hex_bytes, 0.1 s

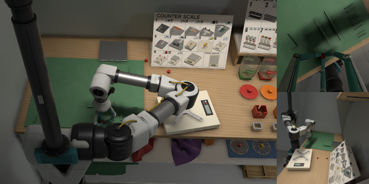R -110 1361 805, 0 100 0, 45 0 -89, 12, tips 0 -13 198, 11 6 198, -11 7 198. Base. Camera 2161, 4 81 59, 100 -5 0

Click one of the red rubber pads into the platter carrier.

8008007E7800800800FFF800800800800800800800800800800800800
